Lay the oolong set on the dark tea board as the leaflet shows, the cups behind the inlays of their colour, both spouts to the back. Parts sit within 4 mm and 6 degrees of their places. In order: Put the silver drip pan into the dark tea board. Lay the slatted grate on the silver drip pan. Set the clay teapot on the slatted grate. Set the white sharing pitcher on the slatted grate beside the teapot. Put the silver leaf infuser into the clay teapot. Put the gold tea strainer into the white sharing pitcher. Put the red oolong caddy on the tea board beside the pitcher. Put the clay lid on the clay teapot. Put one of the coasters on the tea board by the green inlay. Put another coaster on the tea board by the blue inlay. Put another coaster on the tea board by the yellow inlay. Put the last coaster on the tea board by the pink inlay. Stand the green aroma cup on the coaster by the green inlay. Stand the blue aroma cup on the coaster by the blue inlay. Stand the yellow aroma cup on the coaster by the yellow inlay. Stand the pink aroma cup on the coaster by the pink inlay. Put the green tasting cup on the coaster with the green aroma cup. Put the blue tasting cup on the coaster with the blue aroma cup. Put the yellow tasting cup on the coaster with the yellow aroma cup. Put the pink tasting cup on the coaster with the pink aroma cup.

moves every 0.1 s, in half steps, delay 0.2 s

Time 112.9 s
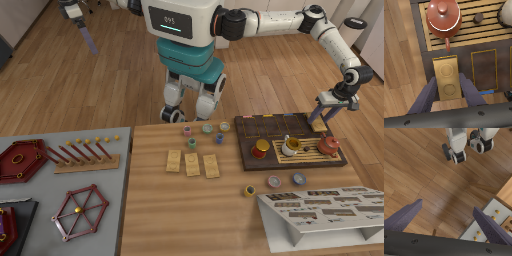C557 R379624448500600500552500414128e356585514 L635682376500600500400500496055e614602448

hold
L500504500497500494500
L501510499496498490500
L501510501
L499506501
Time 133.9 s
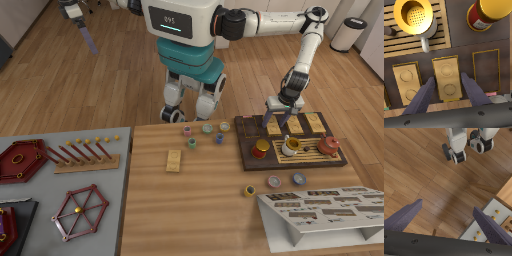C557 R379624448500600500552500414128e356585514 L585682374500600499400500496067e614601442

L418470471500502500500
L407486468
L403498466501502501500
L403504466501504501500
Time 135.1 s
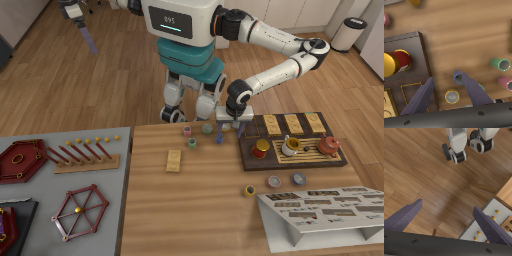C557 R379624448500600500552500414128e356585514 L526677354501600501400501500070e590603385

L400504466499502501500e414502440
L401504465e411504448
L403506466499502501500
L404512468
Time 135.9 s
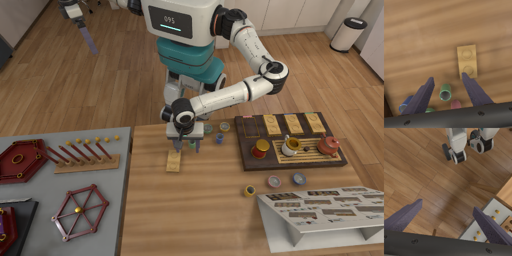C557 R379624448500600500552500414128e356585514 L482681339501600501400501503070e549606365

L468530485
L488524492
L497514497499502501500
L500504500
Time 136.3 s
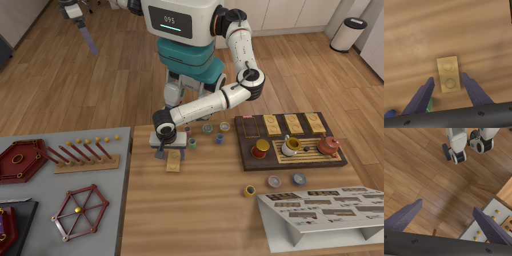C557 R379624448500600500552500414128e356585514 L471688336501600500400501504070e539610364

hold
hold
L500506500
L499514501
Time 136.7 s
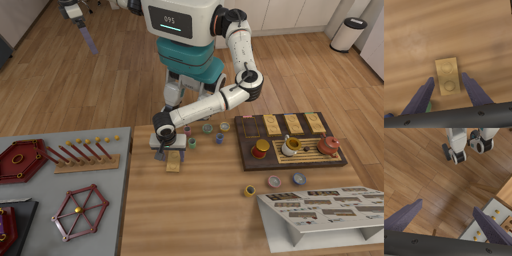C557 R379624448500600500552500414128e356585514 L471689335500600500400500505070e540610364

L500522503
L501524501500500500460
L500520500500500500460
L499512499500500500460
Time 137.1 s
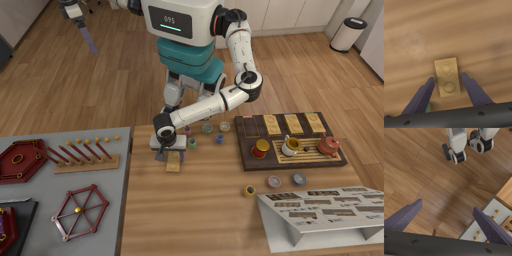C557 R379624448500600500552500414128e356585514 L471693336500600500400500505070e539612364

L500506500
hold
L500500500500500500490
L500500500500500500490
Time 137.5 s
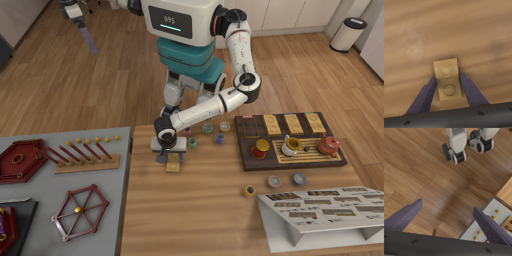C557 R379624448500600500552500414128e356585514 L471695336500600500400500505055e539613364

L500500500500500500490
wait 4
L500484500
L500466500
L503444500
L510430505
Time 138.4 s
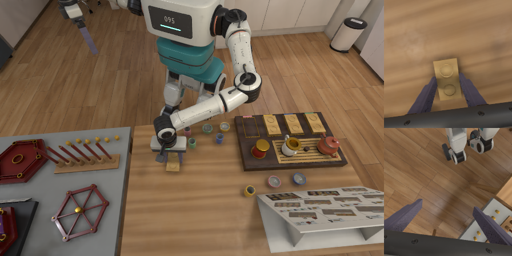C557 R379624448500600500552500414128e356585514 L471692336500600500400500505055e540611364

L533436516
L560452525500498500500
L580470533e588478515
L591486539501498499500
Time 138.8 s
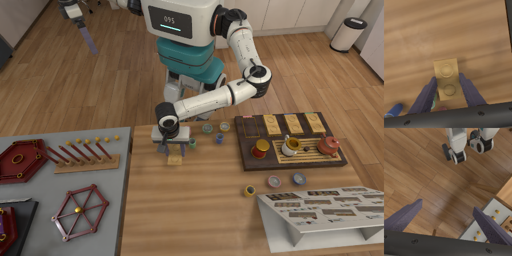C557 R379624448500600500552500414128e356585514 L476679338500600499400500505055e545606364

L594494542501496499500
L595496541
L597496539504498499500
L595498541504498499500
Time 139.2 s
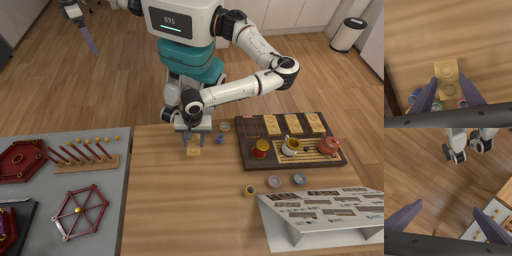C557 R379624448500600500552500414128e356585514 L499676348500600498400500502055e571603372

L595498541501496499500
L595498541
L595498541501498499500
L595496541501496499500
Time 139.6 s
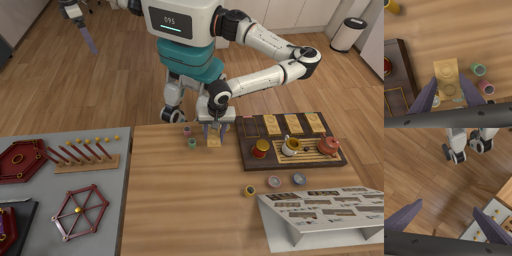C557 R379624448500600500552500414128e356585514 L520675357500600499400500500055e590603385

L595496541
L594498539501498499500
L593504538501498499500
L588514539501496499500
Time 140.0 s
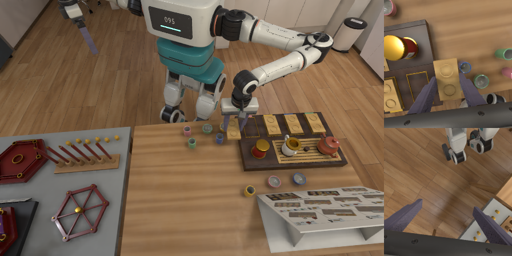C557 R379624448500600500552500414128e356585514 L542674366500600499400500498055e605603406

Re500498500 L573524531e527500581
L555530523e517502558
L532528512e508498530
L514522506e502498511
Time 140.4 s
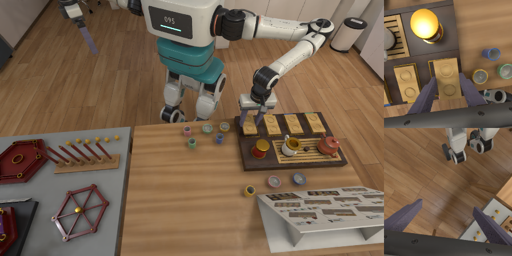C557 R379624448500600500552500414128e356585514 L558679373500600500400500496055e612603424

L504512502
hold
hold
hold
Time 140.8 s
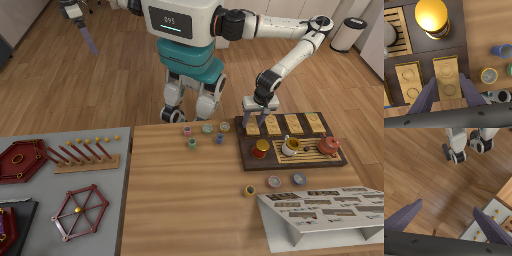C557 R379624448500600500552500414128e356585514 L560682373500600500400500496055e612602426

L500504500499498496500
L501510499496498493500
L500510500
L497506503499500499500
L496504504
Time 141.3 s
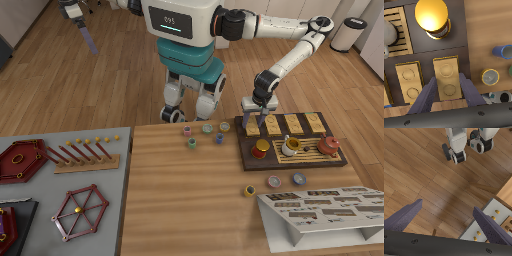C557 R379624448500600500552500414128e356585514 L560684373504600498400503495055e612602424

hold
L500504500503500506500
L501504499505500509512
L501504499
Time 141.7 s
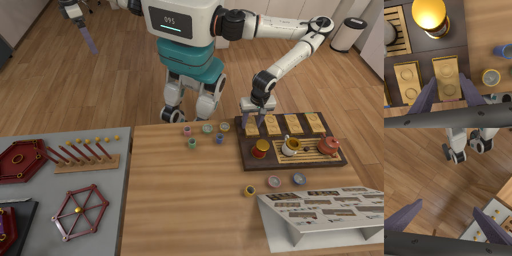C557 R379624448500600500552500414128e356585514 L560684374503600498400503495055e612602425

L500502497
hold
hold
hold
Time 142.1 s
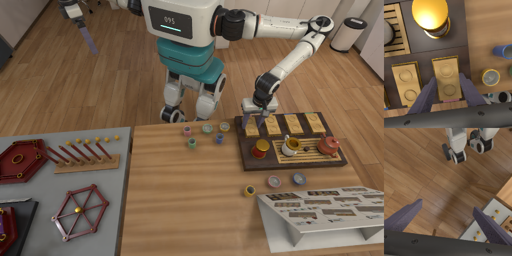C557 R379624448500600500552500414128e356585514 L560685373500600500400500495066e612602425

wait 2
L500486500
L494470500500500500481
L469460493
L444456483
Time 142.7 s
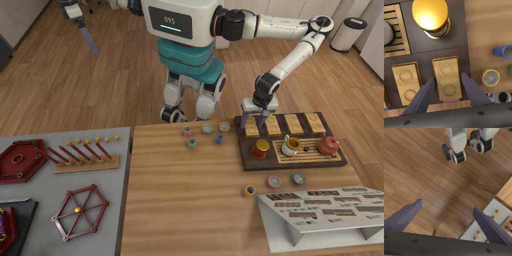C557 R379624448500600500552500414128e356585514 L560683373500600500400500495067e612602425

L423468477
L408482475
L402488472
L402492472
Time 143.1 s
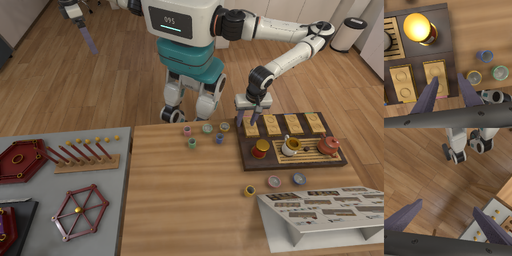C557 R379624448500600500552500414128e356585514 L546675369500600500400500495048e606603408

L402492472
L404492473e430494415
Re501494501 L401492473499502501500e424490423
L402494472e417492432
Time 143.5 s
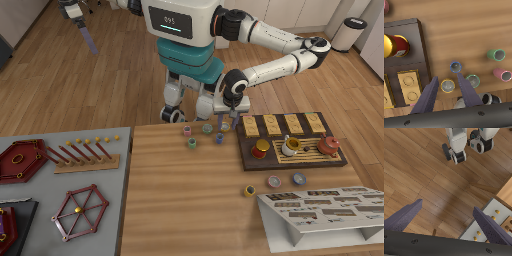C557 R379624448500600500552500414128e356585514 L524673363501600501400501495048e592603387

L405502472
L409512474
L425524479
L443532484
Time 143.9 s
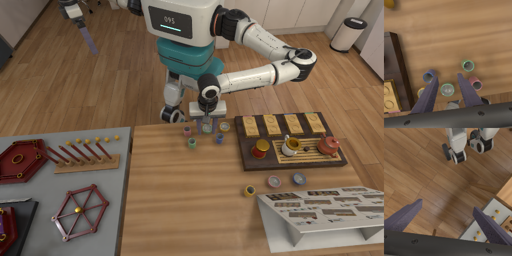C557 R379624448500600500552500414128e356585514 L502673357501600500400501496048e573602373

L468530491
L489522497
L496512498
hold
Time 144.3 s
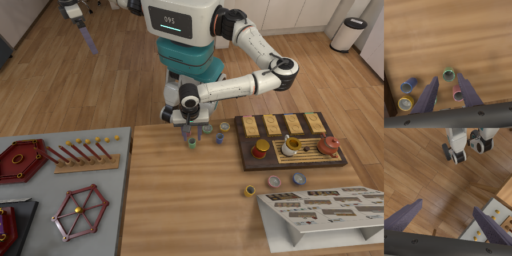C557 R379624448500600500552500414128e356585514 L492679354501600500400501496048e565605369

hold
hold
L503514500
L503530500
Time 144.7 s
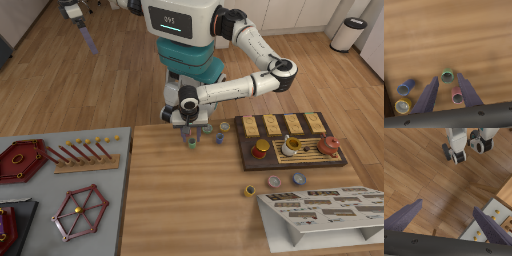C557 R379624448500600500552500414128e356585514 L491680354500600500400500496048e564605369

L501538501
L499536501500500500460
L500526500500500500460
L500516500499500501460
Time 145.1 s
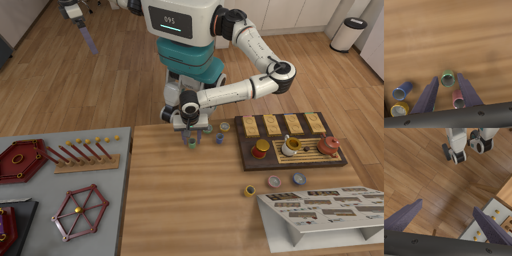C557 R379624448500600500552500414128e356585514 L492687354500600500400500496048e564608369

hold
L500502500500500500469
hold
hold
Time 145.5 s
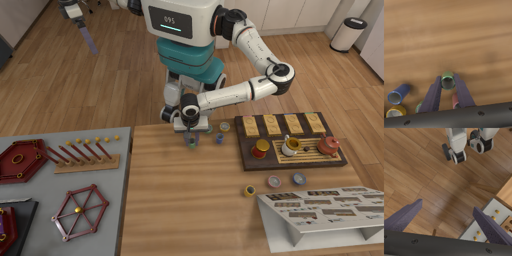C557 R379624448500600500552500414128e356585514 L491689354500600500400500496030e564609369

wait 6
L503484500
L510466502
L527440503
L544426504
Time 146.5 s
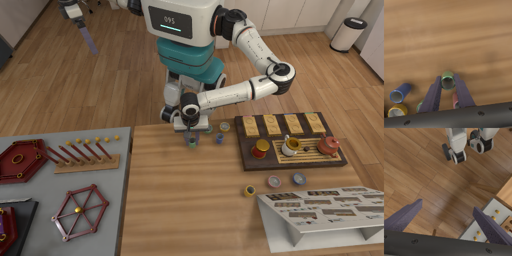C557 R379624448500600500552500414128e356585514 L493686354500600500400500496030e566607369

L566436508
L587456511
L599476511
L604488512
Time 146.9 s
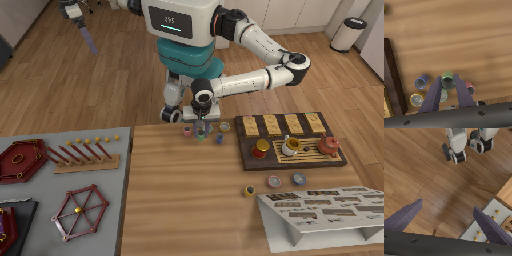C557 R379624448500600500552500414128e356585514 L507672356499600499400499496030e580603377

L607494512
L607496512
L604494512
L604494512
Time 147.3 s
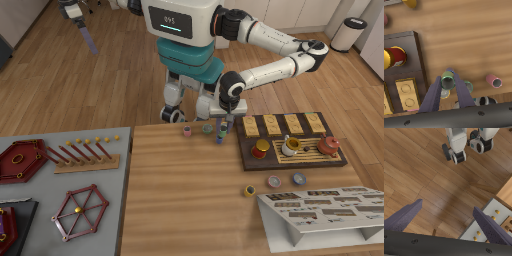C557 R379624448500600500552500414128e356585514 L531670358499600499400499496030e598603394

L606494513
Re500500500 L607494512e539508586
L607494512
L604496512
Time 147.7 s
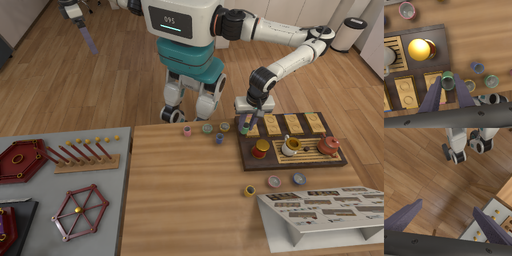C557 R379624448500600500552499414128e356585514 L554669361499600499400499496030e609603414

L607496512
L607494512e512506567
L607494512e507508556
L606494510e504506550
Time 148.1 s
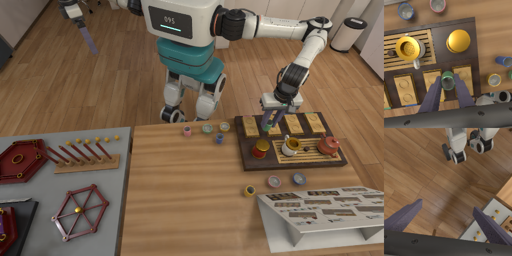C557 R379624448500600500552500414128e356585514 L578667364499600500400499496030e613604431

L604494512e503502546
L604494512e501502534
L607494512
L607494512
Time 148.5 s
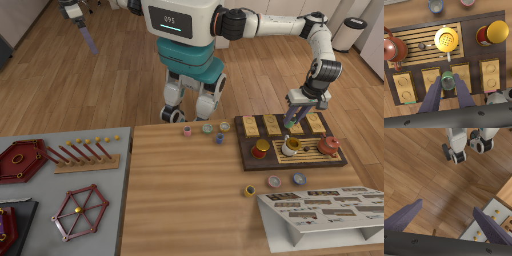C557 R379624448500600500552500414128e356585514 L602666366499600500400499496030e614605441

L606502510
L600510510e500500503
L585522508e500508494
L565532506
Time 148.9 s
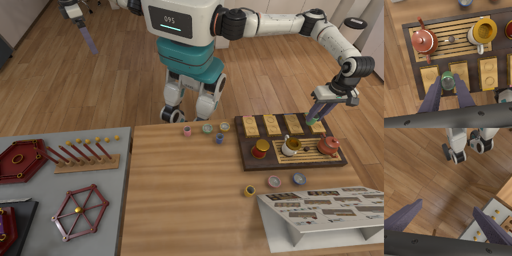C557 R379624448500600500552500414128e356585514 L625667369499600500400499496030e614604443

L538530504
L516524499
L504512499
hold
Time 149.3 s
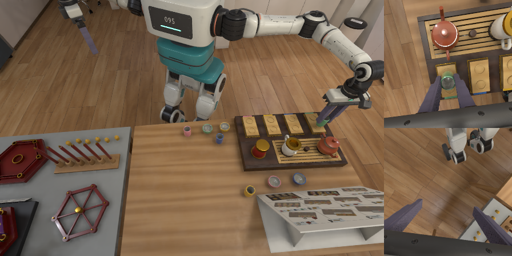C557 R379624448500600500552500414128e356585514 L635673370500600500400500496030e614605442

hold
L500506500
L500512500
L500512500
L500510500500500500514
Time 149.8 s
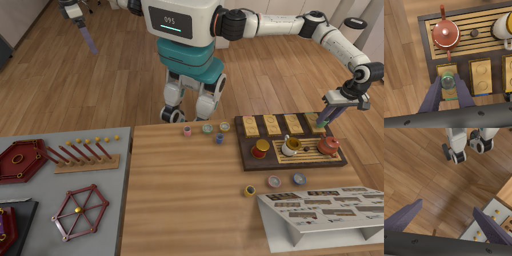C557 R379624448500600500552500414128e356585514 L635674370500600500400500496030e614606442

L500506500
hold
hold
hold
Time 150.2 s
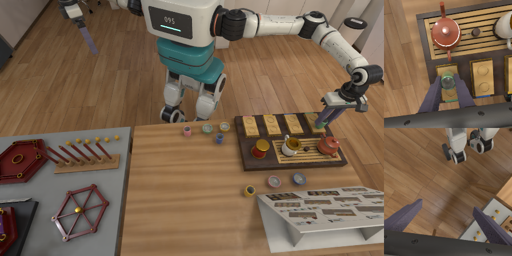C557 R379624448500600500552500414128e356585514 L635676370500600500400500496030e614606442

hold
hold
hold
L499486501
L497468500
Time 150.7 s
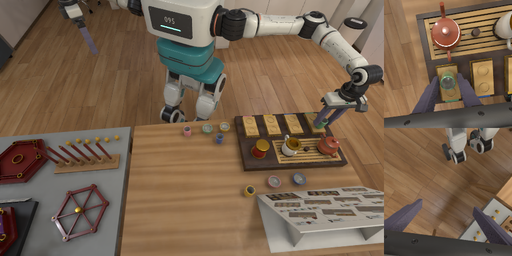C557 R379624448500600500552500414128e356585514 L635676370500600500400500496044e614606442

L487452498e500496500
L470444497500500500503e500496506
L442452495e500494508
L417468494e500500503
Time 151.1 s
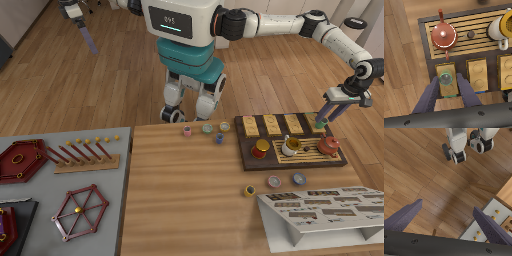C557 R379624448500600500552500414128e356585514 L632666370500600499400500496044e614605443

L403486490
L397500490
L397508490
L398514491e500504479
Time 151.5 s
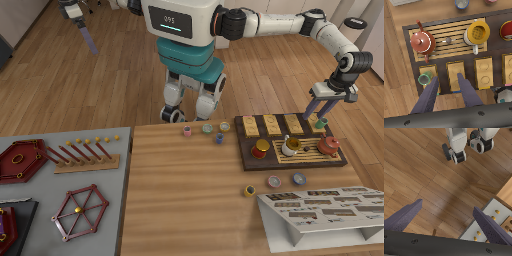C557 R379624448500600500552500414128e356584514 L611662368501600499400501496047e614604443

L397516490e500506473
L397514490e498504462
L397512490
L398514491
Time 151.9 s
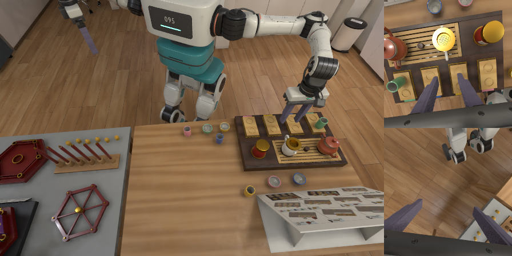C557 R379624448500600500552500414128e356585514 L588665366501600499400501496047e614605436

L398514491
L398512491
L397514490
L397514490
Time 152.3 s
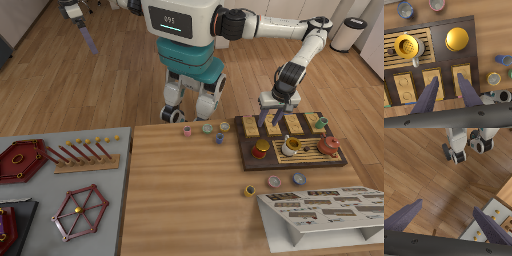C557 R379624448500600500552500414128e356584514 L565668364501600500400501496047e612603423

L400514490
L400514490
L400514490
L404518492
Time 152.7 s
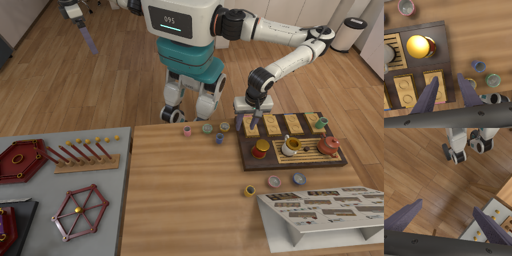C557 R379624448500600500552500414128e356584514 L543671362501600500400501496047e604602404

L421526493
L441530494
L465528497
L486522499
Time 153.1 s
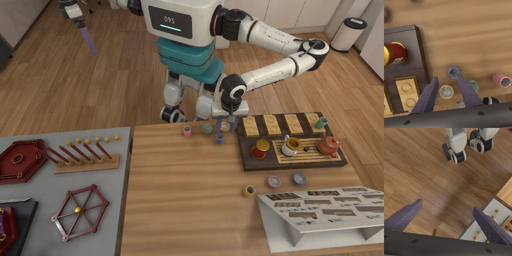C557 R379624448500600500552500414128e356584514 L525677360501600500400501496047e594604389

L497512500
hold
hold
L501514499
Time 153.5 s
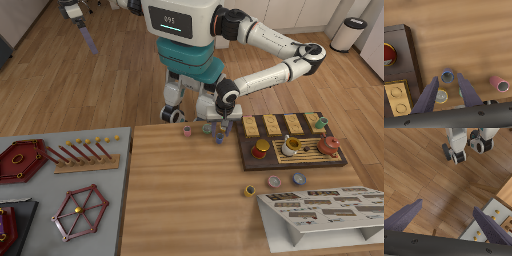C557 R379624448500600500552500414128e356584514 L523680360500600500400500496047e592605388

L501530499e500498497
L500538500
L500534500500500500460
L501526501500500500460
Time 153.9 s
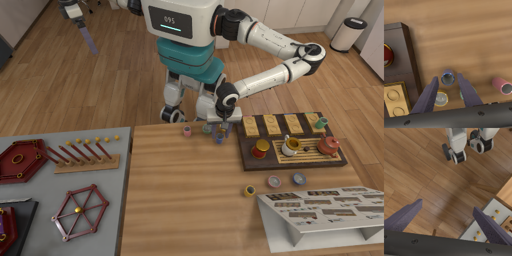C557 R379624448500600500552500414128e356585514 L523685360500600500400500496047e592605387

L500514500500500500460
L500506500
L500502500500500500461
hold
